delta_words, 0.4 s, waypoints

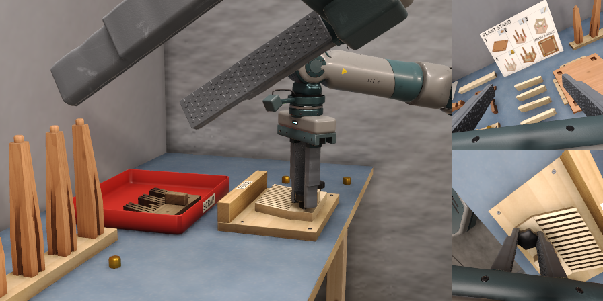R 150 340 1178, 0 100 0, -46 0 89, 32. L -49 46 402, -80 55 25, 44 24 86, 128. Base. Camera 397, 0 20 98, 100 0 0

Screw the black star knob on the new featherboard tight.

R right 1 cw 63 close 10 L right 0 tipaway 0 B500500500
